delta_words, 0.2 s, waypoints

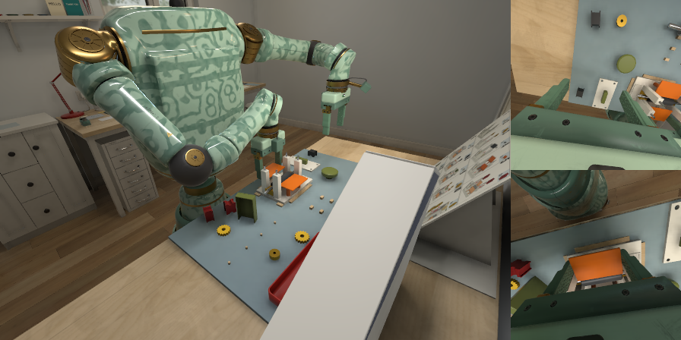R 20 383 684, 0 100 0, 67 0 74, 83. L 248 290 793, 0 100 0, -67 0 -74, 93. Base. Camera 450, -3 49 87, 100 7 0

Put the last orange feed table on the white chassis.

R down 3 away 1 tipaway 0 close 10 L right 0 B500500500
